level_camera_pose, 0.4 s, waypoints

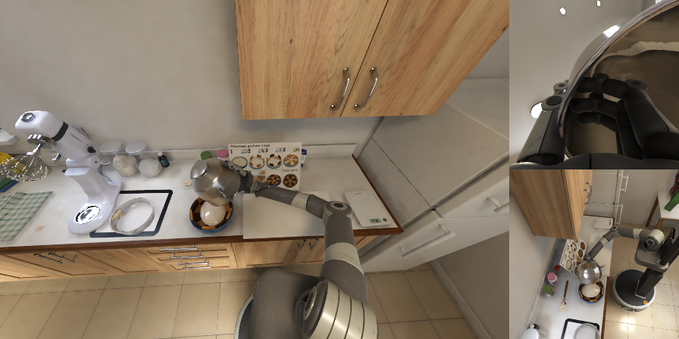R -139 557 501, -64 -74 -21, -71 67 -23, 3, tips 0 -48 188, 30 -18 136, 0 -22 134, -30 -15 139. Base. Head 11 47. Camera 871, 0 73 68, 100 0 0
R465639375436426479429567477003t500500500i500500500m500500500r500500500 B500500500 E500500

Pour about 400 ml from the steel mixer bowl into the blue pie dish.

R460634373438425480428566477000t500511500i500494495m500495492r500492494 E495498
